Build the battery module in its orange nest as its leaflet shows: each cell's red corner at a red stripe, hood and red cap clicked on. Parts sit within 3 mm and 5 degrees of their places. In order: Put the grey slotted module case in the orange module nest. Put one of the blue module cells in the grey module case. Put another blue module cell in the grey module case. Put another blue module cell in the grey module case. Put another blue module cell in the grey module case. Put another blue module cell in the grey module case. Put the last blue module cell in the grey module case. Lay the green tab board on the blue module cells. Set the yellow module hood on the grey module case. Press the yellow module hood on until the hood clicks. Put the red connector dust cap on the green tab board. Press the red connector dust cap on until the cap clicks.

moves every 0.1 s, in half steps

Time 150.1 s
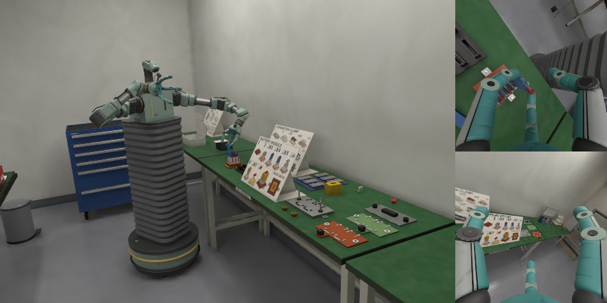C515 R422534750595507470470497405142t500418647i571541647m429541647e317567734 L492638846447576463425437479053t500540646i527484652m473485651e485578925

hold
L498504504496498498500
hold
hold
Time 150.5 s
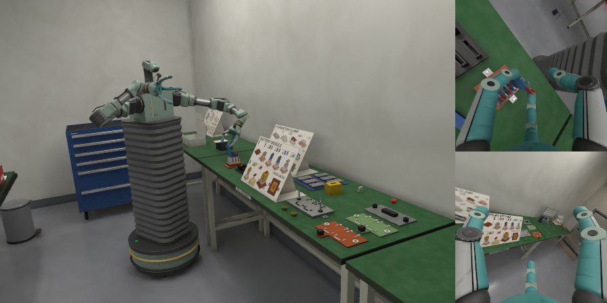C515 R422534750595507470470497405142t500418647i571541647m429541647e317567734 L492640846448575460424438481053t500540646i527484652m473485651e484579928

hold
L496500501
L496504501
L494510502
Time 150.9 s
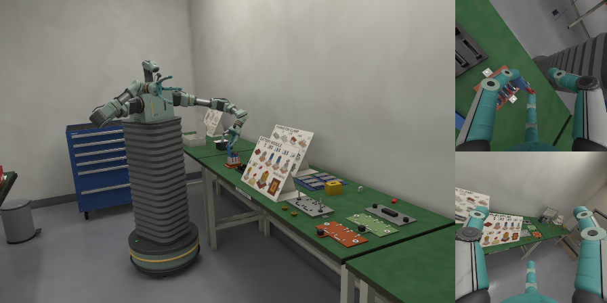C515 R422534750595507470470497405142t500418647i571541647m429541647e317567734 L492640846448575460424438481053t500540646i527484652m473485651e484580928

L495512504
L493508508
L492502513
L494498509506500501500
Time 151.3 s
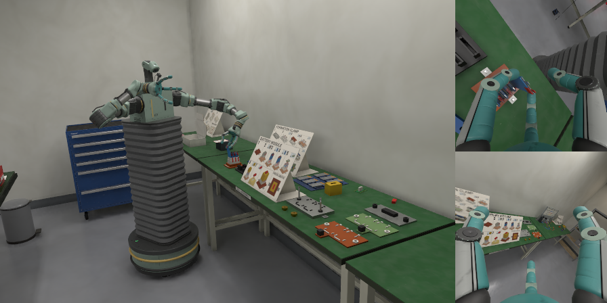C515 R422534750595507470470497405142t500418647i571541647m429541647e317567734 L491642847448575460424438481053t500540646i527484652m473485651e484581928

L500498500511500505500
L505502486520500510500
L509506478525500511500
L509508476525500511500
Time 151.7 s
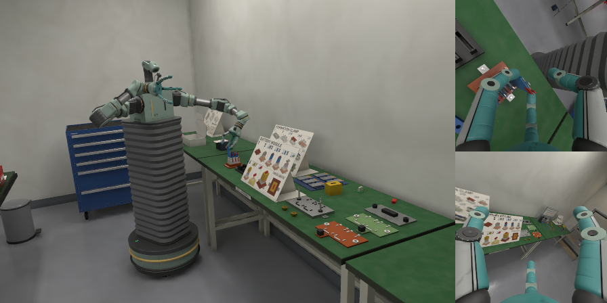C515 R422534750595507470470497405142t500418647i571541647m429541647e317567734 L492643846445576466427436475053t500540646i528485652m473484651e485580922

L506506478520500507500
L503502488
L501500494
hold
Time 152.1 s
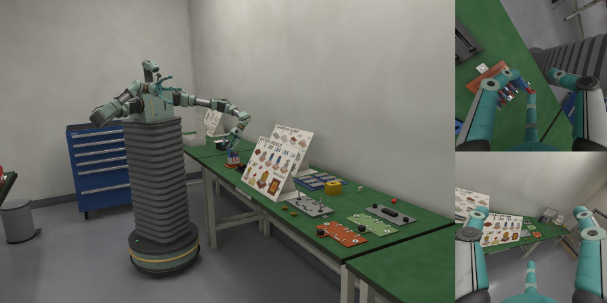C515 R422534749595507470470497405142t500418647i571541647m429541647e317567734 L493644843442577473429436470053t500540646i527484652m472485651e486580914

hold
hold
hold
L498512501498500501500
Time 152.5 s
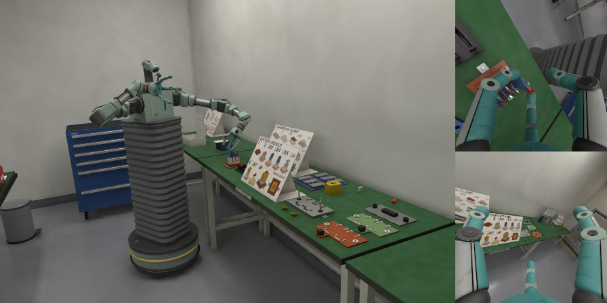C515 R422534750595507470470497405142t500418647i571541647m429541647e317567734 L493644843442577473429436470053t500540646i527484652m472485651e486580913

L500526503498500504500e495530479
L502542503e490548473
L504550505498500507500e485556466
L504548505e487554465
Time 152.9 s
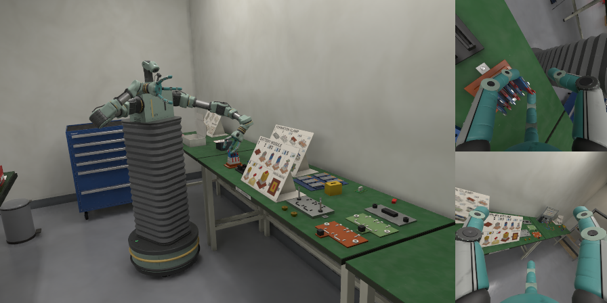C515 R422534750595507470470497405142t500418647i571541647m429541647e317567734 L494650843440575473431434470053t500540646i527484652m472485651e484585911

L501540504498500504500
L500524503
L497512502498500501500
hold
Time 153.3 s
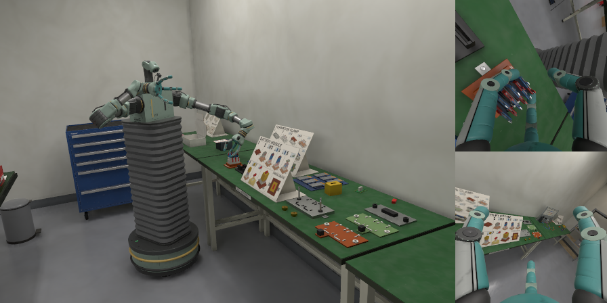C515 R422534749595507470470497405142t500418647i571541647m429541647e317567734 L494656844439574472432433471053t500540646i527484652m472485651e483590908

hold
hold
Li504498500m496498500
hold
Li504497500
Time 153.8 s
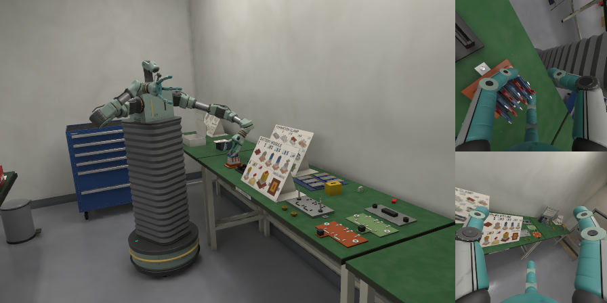C515 R422534750595507470470497405142t500418647i571541647m429541647e317567734 L494656844439574472432432471056t500540646i530483652m470484651e483591908

Li502498499m498498499
Li502498499m498498499
Li503499499m498498499
Lm498498499
Li503499499m498498499
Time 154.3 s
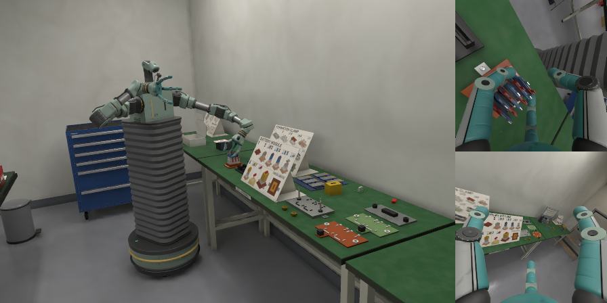C515 R422534750595507470470497405142t500418647i571541647m429541647e317567734 L494656844439574472432432471061t500540646i533481651m468482650e483591908

Lm498498499
Li502498499m498499499
L498496501i502498499m497499499
Li502498499
Li502499499m499499499
Li501500499m500500499
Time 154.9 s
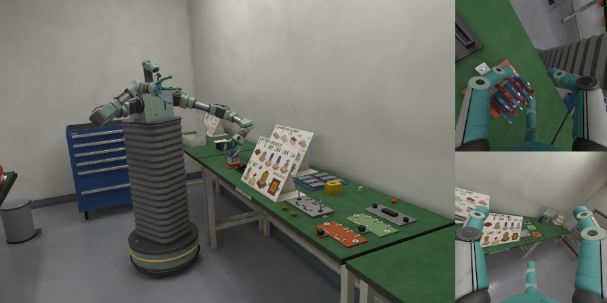C515 R422534750595507470470497405142t500418647i571541647m429541647e317567734 L494656844439574472432432471067t500540646i537478649m464479648e483591908

L498488501i497502497m502501498
L498470501i497502498e502498499
L501450504499502498500e503490508
L500434507496506495500
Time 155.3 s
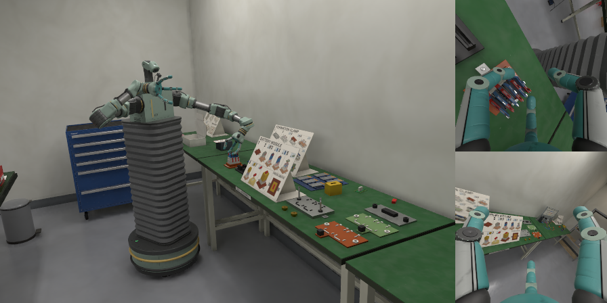C515 R422534749595507470470497405142t500418647i571541647m429541647e317567734 L494651844439574472432433472063t500540646i534480647m466480646e483590910

L505430514495512489500
L509436518489522481500
L512446523485528476500
L515452527483534473500
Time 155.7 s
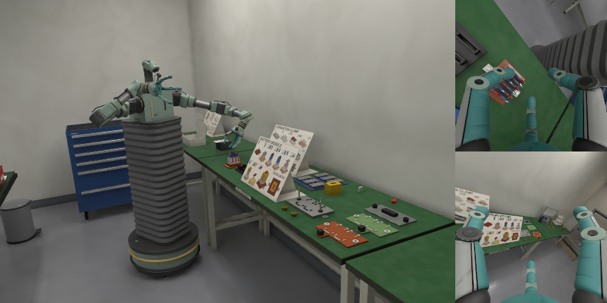C515 R422534750595507470470497405142t500418647i571541647m429541647e317567734 L496641846444578474422439485063t500540646i534480647m466480646e484585915

L516456528483534473500
L517458530484536472500
L519458529484536472500
L520460530484536472500
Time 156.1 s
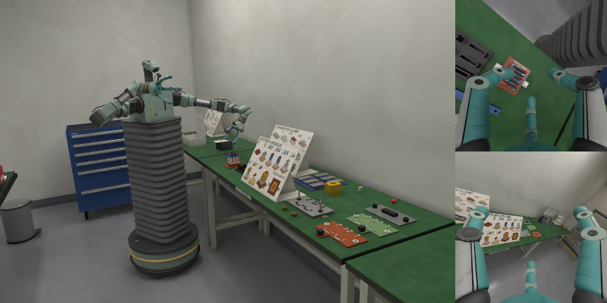C515 R422534750595507470470497405142t500418647i571541647m429541647e317567734 L500635851452585477413452507063t500540646i534480647m466480646e485581920

L520460527484538472500
L521462529487538472500
L523464528488538474500
L523464528488538474500
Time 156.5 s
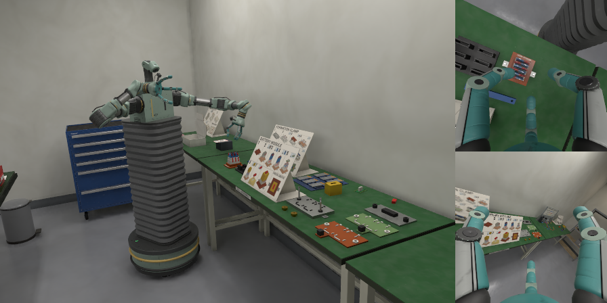C515 R422534750595507470470497405142t500418647i571541647m429541647e317567734 L504629856461590480410467529063t500540646i534480647m466480646e485578924

L524466529490538473500
L524466529490540473500
L525468531493540473500
L527468530493540473500
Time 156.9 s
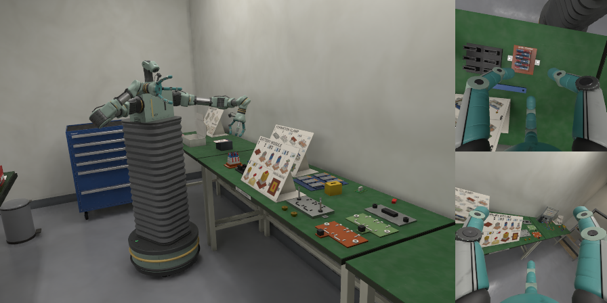C515 R422534750595507470470497405142t500418647i571541647m429541647e317567734 L509624860471594482415483550063t500540646i534480647m466480646e485576928

L529470529494540475500
L529472529494540475500
L530474530497540475500
L530474530497542475500
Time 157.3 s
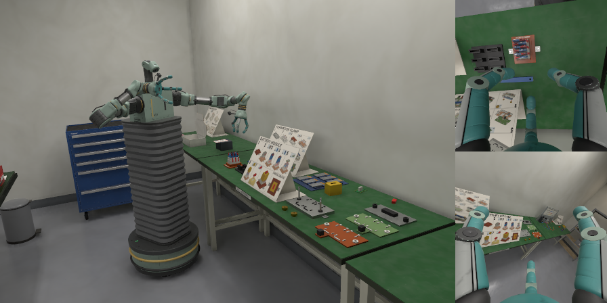C515 R422534750595507470470497405142t500418647i571541647m429541647e317567734 L514620865481597485428496569063t500540646i534480647m466480646e485574931

L530474530497542475500
L532474531497542475500
L532478531498540474500
L534478530501542474500
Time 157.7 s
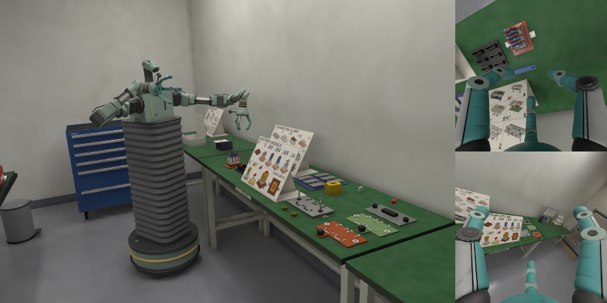C515 R422534750595507470470497405142t500418647i571541647m429541647e317567734 L520617870492599487446507584063t500540646i534480647m466480646e484573933

L534480530502542476500
L537480530502542476500e498510501
L538482532502540476500
L538482532504542475500
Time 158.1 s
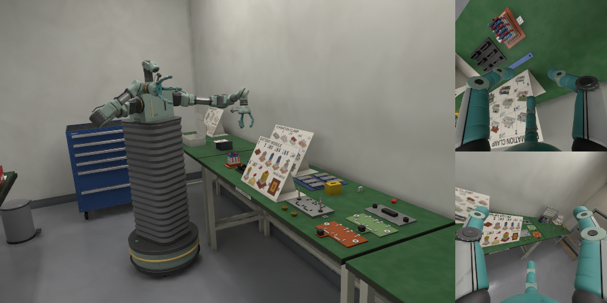C515 R422534750595507470470497405142t500418647i571541647m429541647e317567734 L527614875502599488469512594063t500540646i534480647m466480646e483574935

L538484532507542475500
L538484532507542475500
L541486532508540477500
L541488532508540477500
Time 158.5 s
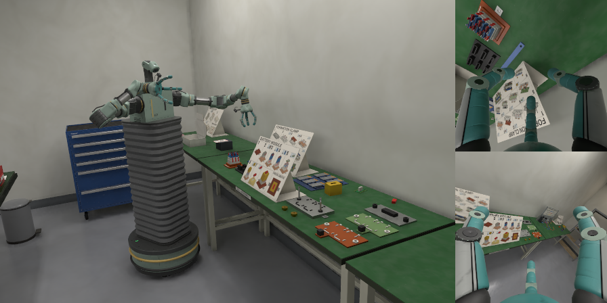C515 R422534750595507470470497405142t500418647i571541647m429541647e317567734 L534612880513599490494511599063t500540646i534480647m466480646e483575937

L540488530509538478500
L537490527509536478500
L531492522509530481500
L523494518507522485500
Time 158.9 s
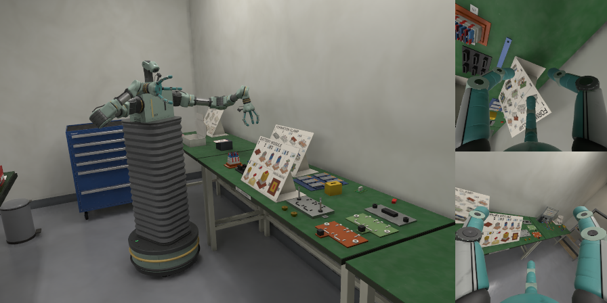C515 R422534750595507470470497405142t500418647i571541647m429541647e317567734 L540611884521597492513506599063t500540646i534480647m466480646e482577938

L514494512503514490500
L506496508502508496500
hold
hold
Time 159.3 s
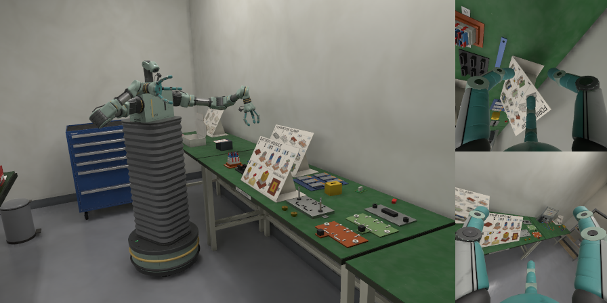C515 R422534750595507470470497405142t500418647i571541647m429541647e317567734 L542610885524597492520503598063t500540646i534480647m466480646e482577938

hold
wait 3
B502498500
B505496501
B508494501
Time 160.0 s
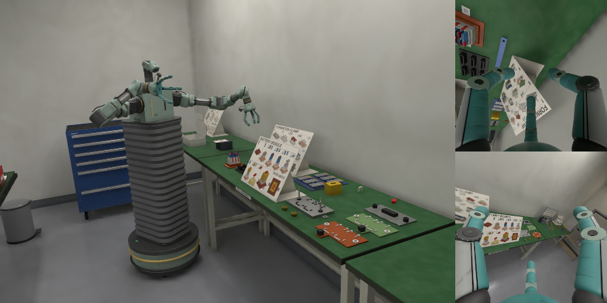C515 R422534749595507470470496405142t500418647i571541647m429541647e317567732 L543610885524597492519504598063t500540646i534480647m466480646e482577937

B511492501
B514490501
B516488502
B518486502
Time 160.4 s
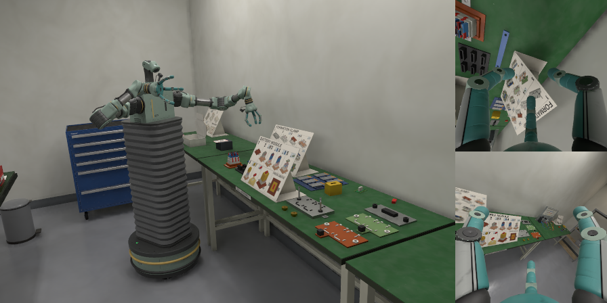C515 R425534742595507471471497404142t500418647i571541647m429541647e320567726 L545611878524597492519504598063t500540646i534480647m466480646e484577931

B521484503
B524482503
B526480503
B528478503
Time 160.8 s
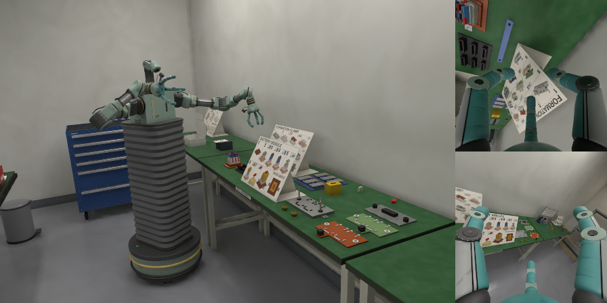C515 R430534730596507471472496404142t500418647i571541647m429541647e325567714 L549611867524597492518504598063t500540646i534480647m466480646e487577920

B531476503
B534474504
B536473504
B538472504
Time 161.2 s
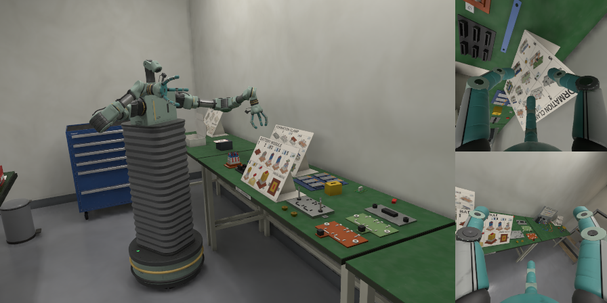C515 R437534713596507472473497404142t500418647i571541647m429541647e332567696 L554610851525597492517504598063t500540646i534480647m466480646e491577905

B540470504
B542468505
B543467505
L496496498 B545466505
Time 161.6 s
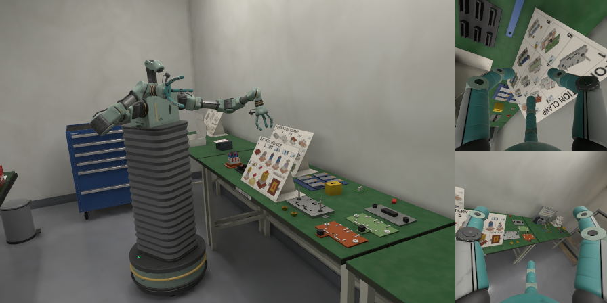C515 R445534695596507474474497404142t500418647i571541647m429541647e340567675 L560611835525597493516504599063t500540646i534480647m466480646e497577885

B547464505
B549462506
B551461506
B552461506
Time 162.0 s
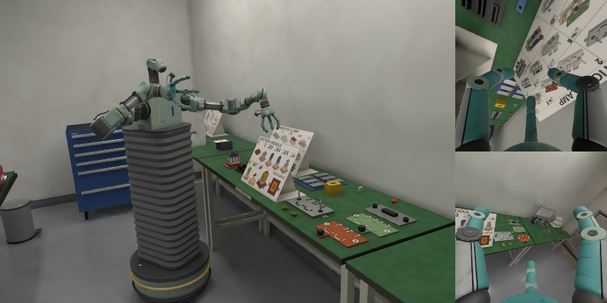C515 R455534671597507475475496403142t500418647i571541647m429541647e351567649 L568610813525597493514504599063t500540646i534480647m466480646e505577863

B553460506
B555459506
B556458506
B557457507
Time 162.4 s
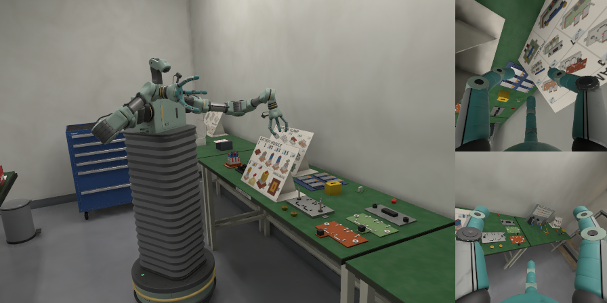C515 R469534642597507477477497403142t500418647i571541647m429541647e364567622 L578610786525597494512504599063t500540646i534480647m466480646e513577837

B557456507
B558456507
B559456506
B560455506
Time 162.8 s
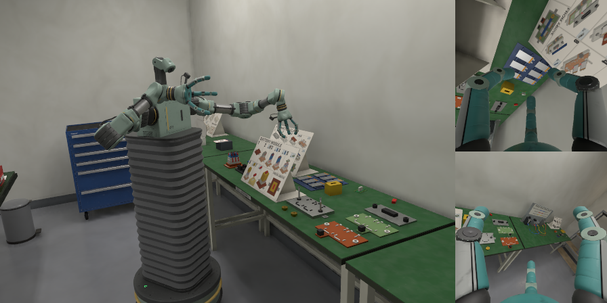C515 R482534614598507479479497402142t500418647i571541647m429541647e378567592 L589610760525597494510504599063t500540646i534480647m466480646e523577811

B560455507
B560455507
B560455507
B560454507
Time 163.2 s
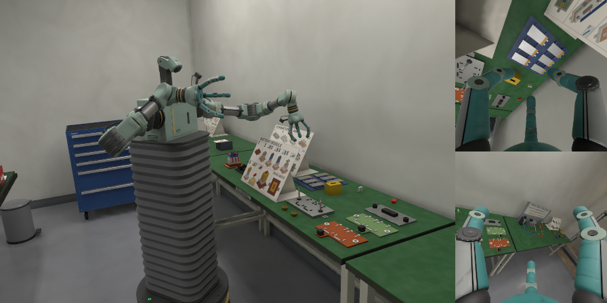C515 R497534586598507481482497402142t500418647i571541647m429541647e393567562 L601610734525597495508503600063t500540646i534480647m466480646e533577784

B560454507
B559455506
B559455506
B559455507
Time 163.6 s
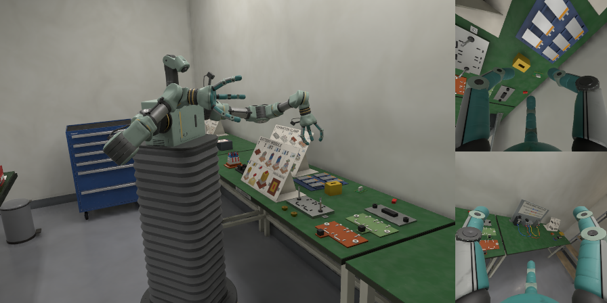C515 R511534558598507483483497401142t500418647i571541647m429541647e408567532 L613610709525597495506504600063t500540646i534480647m466480646e544577756

B559456507
B557457507
B556457506
B556458506
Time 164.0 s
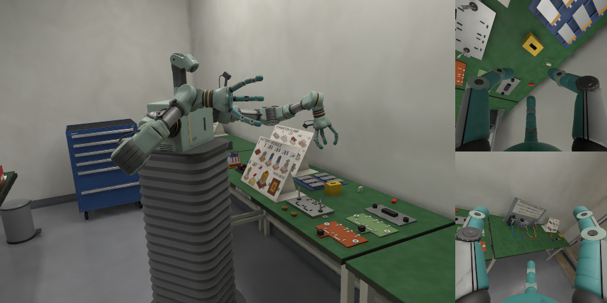C515 R527534532599507485485497401142t500418647i571541647m429541647e423567503 L625610684525597496504503600063t500540646i534480647m466480646e555577731

B555459506
B553460506
B552461506
B551462506
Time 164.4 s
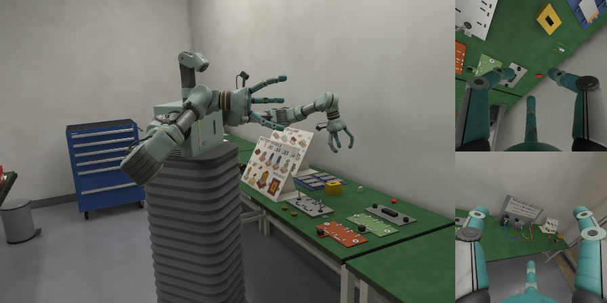C515 R541534508599507487487497401142t500418647i571541647m429541647e438567477 L636610662525597496502503600063t500540646i534480647m466480646e566577707

B549463506
B547464505
B546465505
B544466505
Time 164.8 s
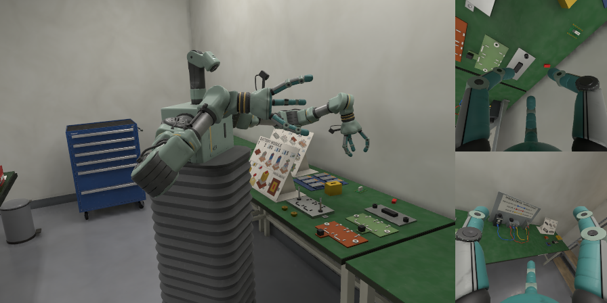C515 R554534487599507488489497401142t500418647i571541647m429541647e452567454 L647610642526597496501503600063t500540646i534480647m466480646e576577686

B542468505
B540470505
B538471504
B535473504
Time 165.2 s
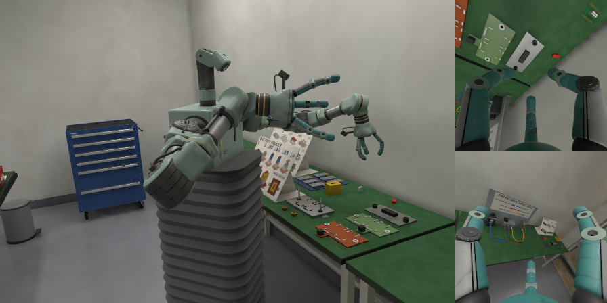C515 R565534469599507490490497401142t500418647i571541647m429541647e464567435 L656610626525597497499503600063t500540646i534480647m466480646e585577668

B533475504
B531477504
B529478503
B526480503
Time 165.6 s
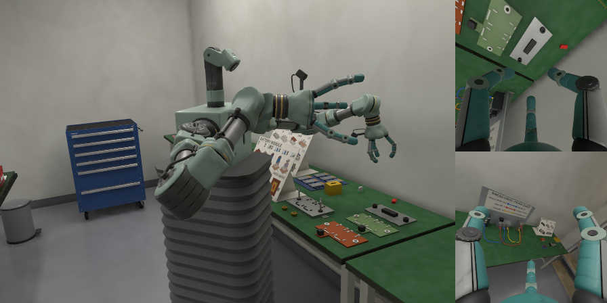C515 R573534457599507491491497400142t500418647i571541647m429541647e474567420 L662610615526597497498503600063t500540646i534480647m466480646e592577655

B524482503
B521484502
B519485502
B516487502
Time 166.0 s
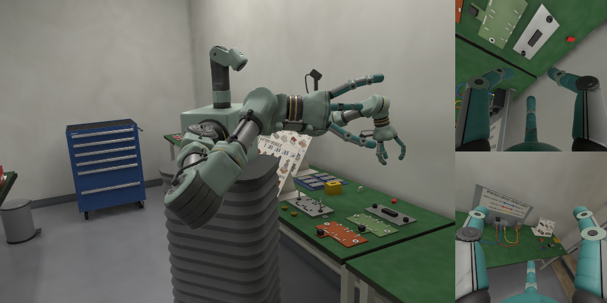C515 R580534447599507492492497400142t500418647i571541647m429541647e480567409 L668610605526597497498503600063t500540646i534480647m466480646e597577645

B513490502
B511492501
B508494501
B505496501
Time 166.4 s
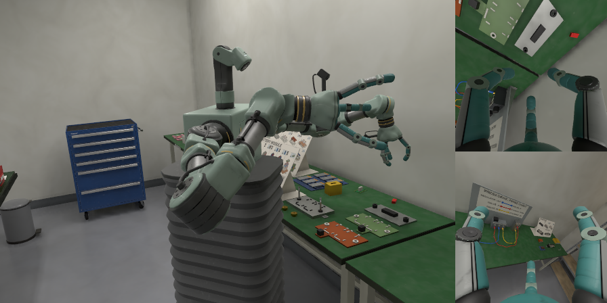C515 R583534442599507492492497400142t500418647i571541647m429541647e484567404 L670610601526597497497503600063t500540646i534480647m466480646e600577640

hold
hold
hold
hold
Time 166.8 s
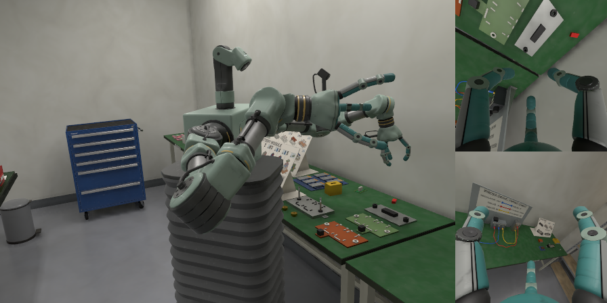C515 R583534442599507492492497400142t500418647i571541647m429541647e484567403 L670610601526597497497504600063t500540646i534480647m466480646e600577640

hold
hold
hold
hold
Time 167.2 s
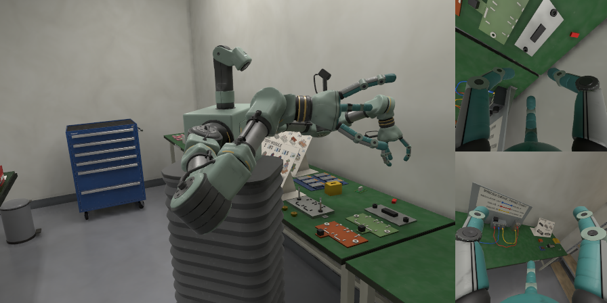C515 R583534442599507492492497400142t500418647i571541647m429541647e484567403 L671610601526597497497503600063t500540646i534480647m466480646e600577639

hold
L499500518502502499500t500499500i498501500m501501500
L503504536504502498500t500490500i491505500m508505500
L507512562505504496500t500488500i489506500m510506500
R498498501 L512516582507506495500t500488500i489506500m510506500
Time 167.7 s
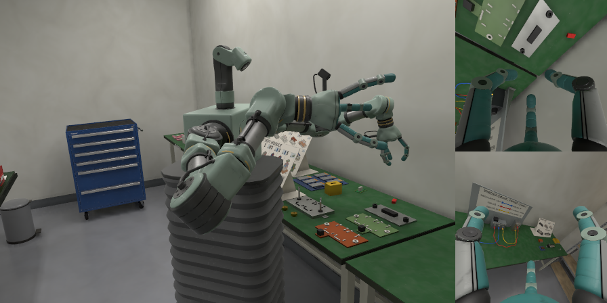C515 R583534442599507492492497400142t500418647i571541647m429541647e484567403 L671611605526596498498502600049t500532647i528484647m472484646e599578641

L511526600512512493500t500489500i491506500m510506500
L509536605516518491500t500493498i490506496m509505497
L502548606519526489500t500498500i497502500m502501500
L498556601523530488500t500495498i493504497m506503497
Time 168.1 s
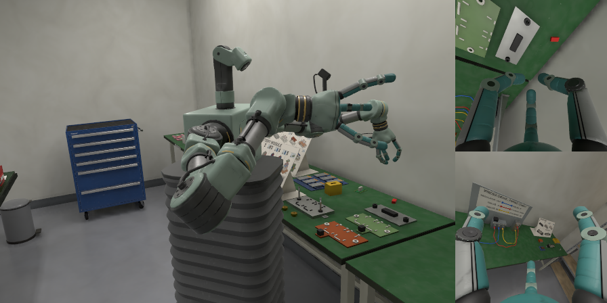C515 R583534442599507492492497400142t500418647i571541647m429541647e484567403 L673616620530595502505496600027t500522646i518490645m481489645e593580648

L493560599528534488500t500485494i482510491m518510491
L490562598530536489500t500497499i496502499m504502499
L488564599530536489500t500491496i488507493m512507494
L487566600529536492500t500509504i511493506m490494506
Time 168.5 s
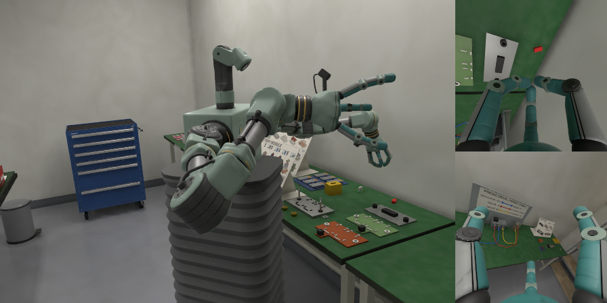C515 R583534442599507492492497400142t500418647i571541647m429541647e484567403 L673628639538592511526478594007t500514643i508495641m491495641e585582657

L485568600532534493500
L485568600532534493500
L483570601533534495500
L482570604533532496500
